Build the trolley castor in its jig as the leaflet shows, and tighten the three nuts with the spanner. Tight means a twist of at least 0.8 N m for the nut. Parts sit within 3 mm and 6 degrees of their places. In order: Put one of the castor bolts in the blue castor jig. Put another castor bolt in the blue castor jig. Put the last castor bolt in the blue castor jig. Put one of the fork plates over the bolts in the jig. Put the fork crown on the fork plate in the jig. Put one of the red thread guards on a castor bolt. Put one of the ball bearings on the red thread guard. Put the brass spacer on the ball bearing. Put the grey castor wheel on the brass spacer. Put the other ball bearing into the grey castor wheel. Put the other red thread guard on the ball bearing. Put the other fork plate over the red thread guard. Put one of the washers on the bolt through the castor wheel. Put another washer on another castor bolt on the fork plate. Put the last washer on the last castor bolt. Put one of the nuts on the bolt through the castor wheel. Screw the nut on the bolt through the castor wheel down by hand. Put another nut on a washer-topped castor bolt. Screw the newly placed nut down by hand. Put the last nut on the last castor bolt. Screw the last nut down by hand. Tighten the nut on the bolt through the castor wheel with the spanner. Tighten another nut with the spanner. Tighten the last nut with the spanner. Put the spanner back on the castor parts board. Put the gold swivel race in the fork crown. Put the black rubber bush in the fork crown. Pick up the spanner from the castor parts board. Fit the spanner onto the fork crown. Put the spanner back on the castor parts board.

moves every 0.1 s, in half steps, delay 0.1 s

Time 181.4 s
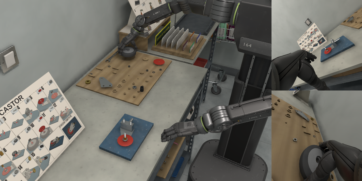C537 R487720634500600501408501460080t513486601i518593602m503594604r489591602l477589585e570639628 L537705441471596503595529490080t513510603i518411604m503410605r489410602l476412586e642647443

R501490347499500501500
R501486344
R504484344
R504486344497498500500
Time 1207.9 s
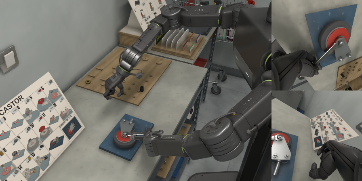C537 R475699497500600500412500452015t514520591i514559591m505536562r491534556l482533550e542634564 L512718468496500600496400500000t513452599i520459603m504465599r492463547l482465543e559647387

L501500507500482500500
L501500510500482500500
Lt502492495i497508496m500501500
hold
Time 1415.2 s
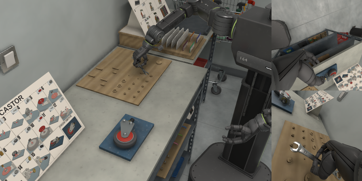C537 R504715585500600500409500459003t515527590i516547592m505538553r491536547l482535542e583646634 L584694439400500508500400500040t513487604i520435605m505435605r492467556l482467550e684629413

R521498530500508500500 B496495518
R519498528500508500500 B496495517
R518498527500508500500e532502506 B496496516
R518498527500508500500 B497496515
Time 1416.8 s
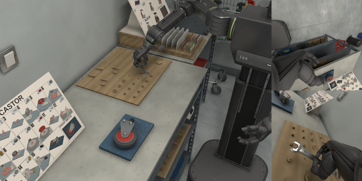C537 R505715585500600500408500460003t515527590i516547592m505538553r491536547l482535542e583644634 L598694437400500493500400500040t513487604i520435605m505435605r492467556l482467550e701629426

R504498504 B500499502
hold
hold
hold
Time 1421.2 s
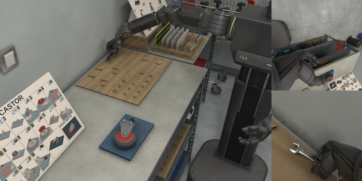C537 R463727640500600500413500549003t514527590i516547592m505538553r491536547l482535542e552653621 L599694437400500492500400500040t513487604i520435605m505435605r492467556l482467550e701629427

R503510500
R503510500
R503510500
R503512500
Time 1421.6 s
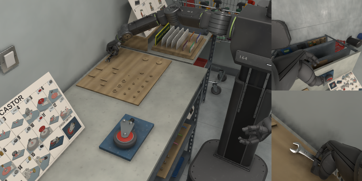C537 R463729640500600500413500549003t514527590i516547592m505538553r491536547l482535542e552654620 L599694437400500492500400500040t513487604i520435605m505435605r492467556l482467550e701629427

R503512500
R503512500
hold
hold
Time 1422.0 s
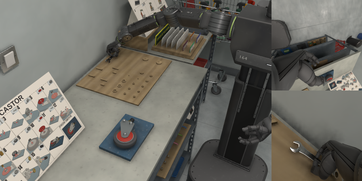C537 R463732640500600500413500549003t514527590i516547592m505538553r491536547l482535542e551656619 L599694437400500492500400500040t513487604i520435605m505435605r492467556l482467550e701629427

R503498500
hold
hold
hold
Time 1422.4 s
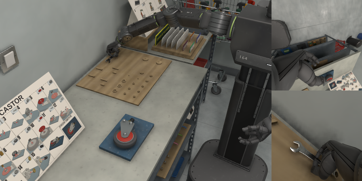C537 R463732640500600500413500549003t514527590i516547592m505538553r491536547l482535542e551656619 L599694437400500492500400500040t513487604i520435605m505435605r492467556l482467550e701629427

hold
hold
Rt502506497i501495498
Rt500502499i500498499
Rt500499500i500501500
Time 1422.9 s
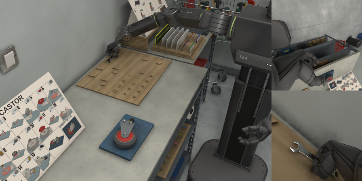C537 R463732640500600500413500549003t514527590i516547592m505538553r491536547l482535542e551656619 L599694437400500492500400500040t513487604i520435605m505435605r492467556l482467550e701629427

hold
Rt500498500i500502500
Rt500497500i500503500r500500501
Rt500493501i499508500m500499503r500499503l500500502
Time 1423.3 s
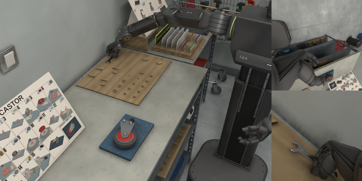C537 R463732640500600500413500549006t514525590i516549592m505538553r491536547l482535542e551656619 L599694437400500492500400500040t513487604i520435605m505435605r492467556l482467550e701629427

Rt500494500i499509499m500498506l500499503
Rt500498500m500498506r500497503l500498505
Ri499503500m500500505r500498503l500499502
Rm500501504r500499503l500500501
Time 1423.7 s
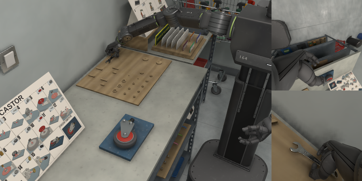C537 R463732640500600500413500549015t514519590i515558591m505536559r492534551l482533547e551656619 L599694437400500492500400500040t513487604i520435605m505435605r492467556l482467550e701629427

Rl501500501
Rr500500502
Rr500500502l500500501
Rl500500501
Rl500500501
R503496500r500501501l500500501
R503492500l500500501
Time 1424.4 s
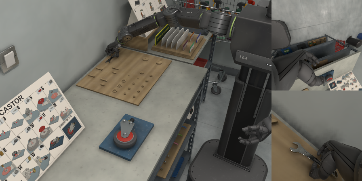C537 R463732640500600500413500549015t514520590i514559592m505537562r492533555l482533548e551656619 L599694437400500492500400500040t513487604i520435605m505435605r492467556l482467550e701629427

R503488500r500500501
R503482500
R503474500l501500501
R504464502
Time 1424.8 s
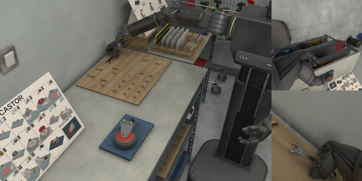C537 R463730640500600500413500549015t514520590i514559592m505537562r492534556l482533549e551655620 L599694437400500492500400500040t513487604i520435605m505435605r492467556l482467550e701629427

R506456500t500498500i500502500
R512444495t499492501i499508500
R522434486t499488502i499513502
R538428474t499487506i499514507
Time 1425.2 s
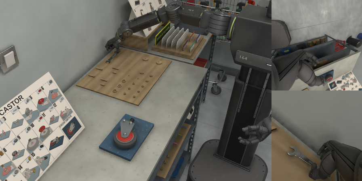C537 R463723639500600500413500549019t514517591i514562592m505537562r492533556l482533550e554651622 L599694437400500492500400500040t513487604i520435605m505435605r492467556l482467550e701629427

R553428464
R559436458i500504503
R556446458t500497502
R547460466
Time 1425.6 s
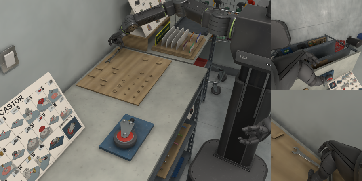C537 R471711634499600501413499549039t513505596i513576598m505537562r492533556l482533550e564644629 L599694437400500492500400500040t513487604i520435605m505435605r492467556l482467550e701629427

R537472473
R524484484
R513492494
hold
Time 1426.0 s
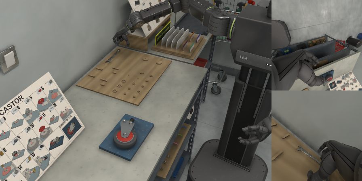C537 R478705629499600501413499549041t513503598i513576598m505537562r492533556l482533550e570641631 L599694437400500492500400500040t513487604i520435605m505435605r492467556l482467550e701629427

hold
hold
hold
hold
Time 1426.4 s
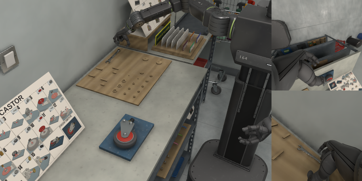C537 R478705629500600500413500549041t513503598i513576598m505537562r492533556l482533550e570641631 L599694437400500492500400500040t513487604i520435605m505435605r492467556l482467550e701629427

hold
hold
hold
hold
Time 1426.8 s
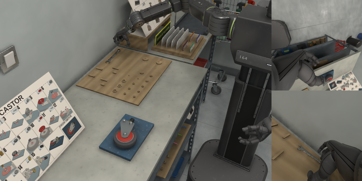C537 R478705629500600500413500549041t513503598i513576598m505537562r492533556l482533550e570641631 L599694437400500492500400500040t513487604i520435605m505435605r492467556l482467550e701629427

done
